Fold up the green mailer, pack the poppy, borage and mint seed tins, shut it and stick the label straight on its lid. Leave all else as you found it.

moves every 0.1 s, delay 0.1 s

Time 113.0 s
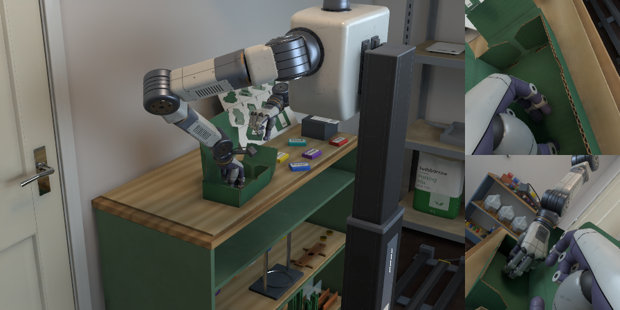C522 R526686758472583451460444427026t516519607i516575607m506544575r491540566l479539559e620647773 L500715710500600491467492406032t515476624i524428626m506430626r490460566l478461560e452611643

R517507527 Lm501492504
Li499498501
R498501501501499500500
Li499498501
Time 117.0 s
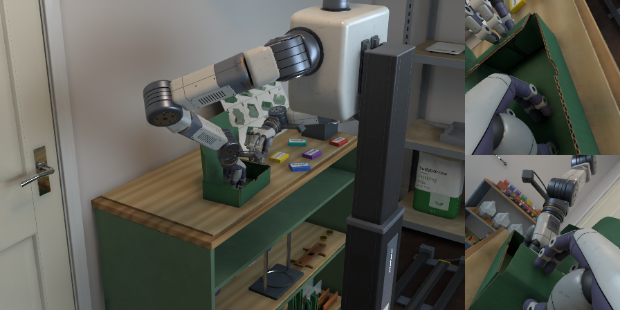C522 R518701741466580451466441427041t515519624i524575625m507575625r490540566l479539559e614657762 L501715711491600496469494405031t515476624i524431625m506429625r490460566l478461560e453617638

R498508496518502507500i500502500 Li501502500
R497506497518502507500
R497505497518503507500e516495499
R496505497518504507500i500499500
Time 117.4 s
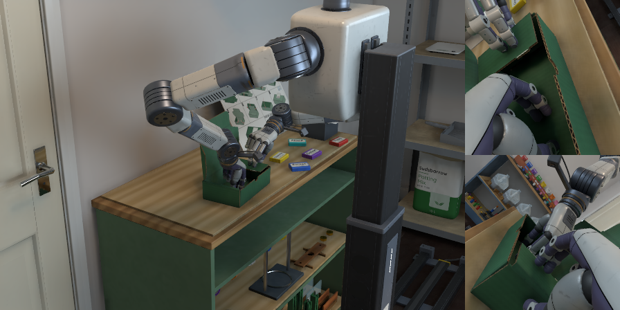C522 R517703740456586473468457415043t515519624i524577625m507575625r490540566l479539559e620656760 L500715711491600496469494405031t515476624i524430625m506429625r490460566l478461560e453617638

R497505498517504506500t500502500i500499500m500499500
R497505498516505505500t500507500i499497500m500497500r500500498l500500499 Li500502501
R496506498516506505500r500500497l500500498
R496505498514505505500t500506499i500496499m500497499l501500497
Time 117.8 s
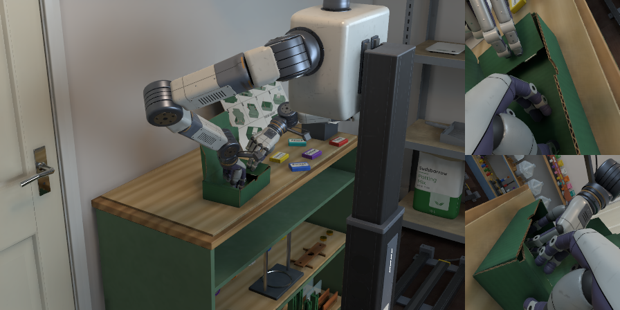C522 R517705741449586493466473410039t516521624i524577625m506573625r490540565l479539559e624654759 L500715711491600496469494405031t515476624i524430625m506429625r490460566l478461560e453617638

Rt500506499i500495500m500497500r500500497
R497502499502501501500t499504499i500497500m500499500r500500497l501501497
Rt499502500i500498500
Rt499501500i500499500m500501500r500501499l500501499
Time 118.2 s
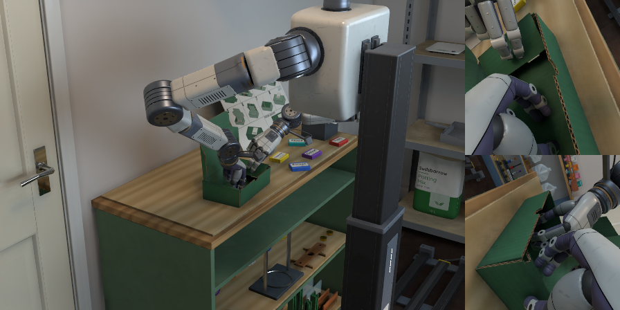C522 R516706740446584504463480409036t516522624i524575625m506571625r490540561l479540555e627654757 L501715711491600496469494405031t515476624i523431625m506429625r490460566l478461560e453617638

Rt499502500l500500501 Li501501501
R497504501503502498500t500511498i500496500m500497499
R496507502508505495500
R496510501511507494500t500511498i500494499m500496499
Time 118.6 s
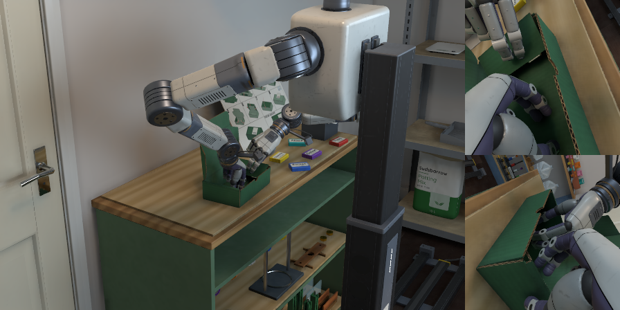C522 R516707741448585510460486409032t515525623i524574625m506569624r490541561l479540556e627654756 L501715710491600496469494405031t515476624i523430625m506429625r490460566l478461560e453617638

R496513500511508493500t501509499i499493499m500497500
R496514500509507494500t501510498i499494499m500497499l500500499
R497512501507505495500t502511498i499495499m500496499r500501499
R499509502t502512497i500495499m500496499 Li501501501
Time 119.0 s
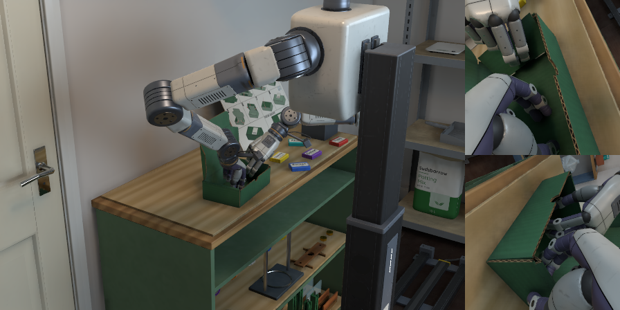C522 R516710742455586524452500412024t514529623i523568624m506566623r490541561l478540555e626657752 L501715710491600496469494405031t515476624i524430625m506429625r490460566l478461560e453617638

R499507501501501498500t502512497m500496499l501501499
R499505501t502513497i500495500m499496500r500500499
Ri500495499m499496499
Rt503514496i499494499m500495499l500500499
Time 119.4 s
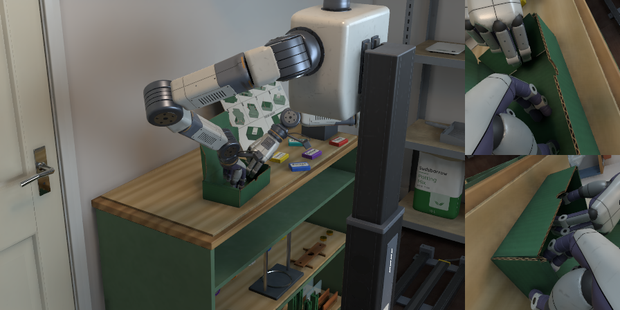C522 R516711743457586527451503413017t514532623i523566624m506563623r490541560l479541554e626658751 L501715710491600496469494405031t515476624i524430625m506429625r490460566l478461560e453617638

Rt504516495i499492498m500493498r500501499 Li502500501
Rt504517495
Rt504518494i499492498m500492497r500501499
R500502500496497501500t504520494i499492498m500492497r500500499l500501499 Li501500501
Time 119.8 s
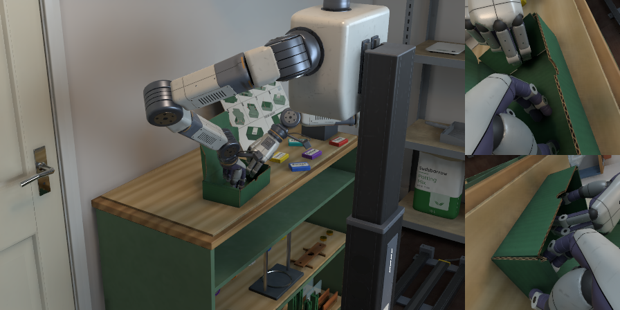C522 R516711743457586527451503413015t514533623i523564624m506562624r490542559l478540553e626658751 L500715711491600496469494405031t515476624i524430625m506429625r490460566l478461560e453617638

R501499502491494504500t505521493i499491498m499491496
R502497503487492506500t505522492i499490497m499490496r500500499
R502497503486491506500t505523491i499488496m499489495r500501499
R502497503487492506500m500488495r500501498l500500499
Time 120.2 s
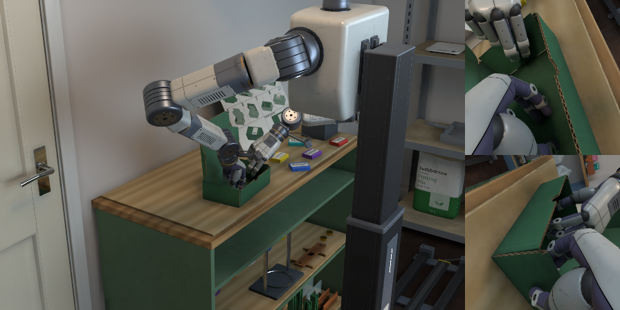C522 R517711743450586513458489410013t515535623i523564625m506561624r490542558l478541552e627654757 L500715711491600496469494405031t515476624i524431625m506429625r490460566l478461560e453617637

R503497503488492506500t504524491i499486496m500487494
R502497503491494505500t504524490i498485495m499486493 Li500499501
R502497502494496504500t504524490m499485492
R501497501497498502500i498484495m499484492
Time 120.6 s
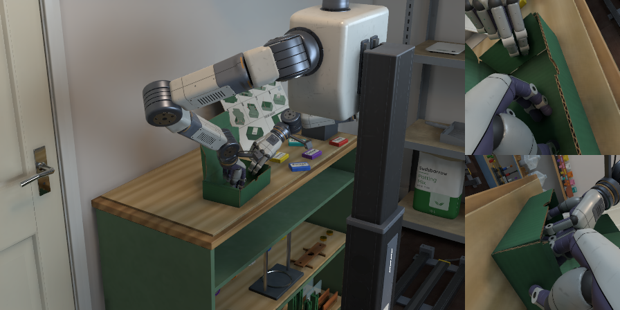C522 R517710744443582496468473409012t516537623i523564625m506562625r490543556l478541551e626653760 L501715710492600496469494405031t515476624i524430625m506429625r490460566l478461560e453617637

hold
hold
hold
R502496501496497501500
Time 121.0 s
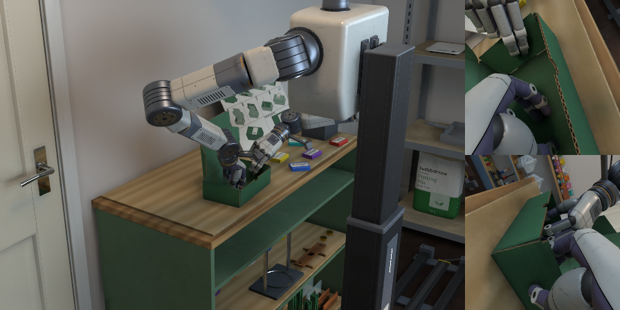C522 R517710744442582495469473409011t516536623i524564625m508561625r490543556l478541551e626653760 L501715710492600496468494405031t515476624i524430625m506429625r490460566l478461560e453617637

R502495502493496503500
R501494503492495504500
R501494503493496504500t502524490m497484491
hold
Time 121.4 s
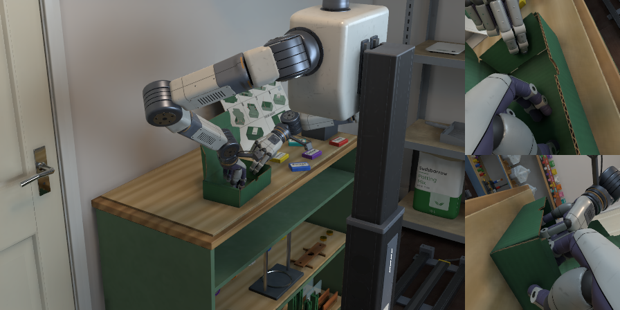C522 R518710744440578485475464410011t518536623i524563626m507561625r490543556l478541551e625654759 L501715710492600496468494405031t515476624i524430625m506429625r490460566l478461560e453617637

R500494502498499501500 Li500500501
hold
hold
R498499501501502496500
R497504501503504492500t500524490i497486495
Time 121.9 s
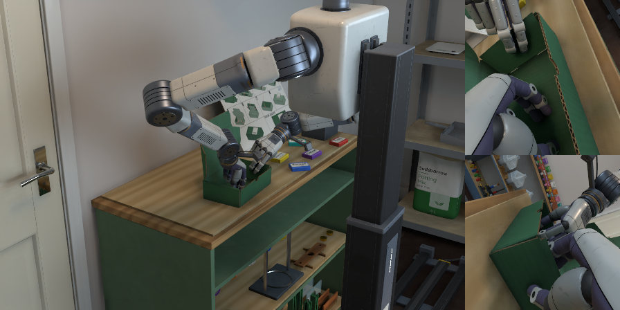C522 R518709744440578484476463410011t518535623i524563626m505560624r490543556l478541551e624654759 L501715710492600496468494405031t515476624i524430625m506429625r490460566l478461560e453617638

R496509501505505489500
R496513501505505488500
R496514500503504485500 Li500501501
R496514499501504483500t504524489m501489496
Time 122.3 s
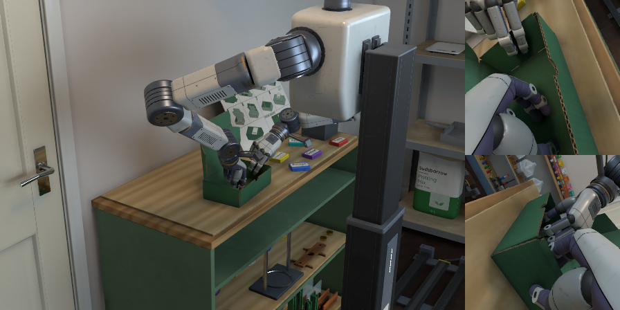C522 R518711744451587493465473410005t514539622i523559624m505558622r490543556l478541551e623652763 L501715710491600496469494405032t515476624i523430626m506429625r490460566l478461560e453617638

R496513499499503482500
R496514499498502483500
R497514498498500488500
Rt505520492
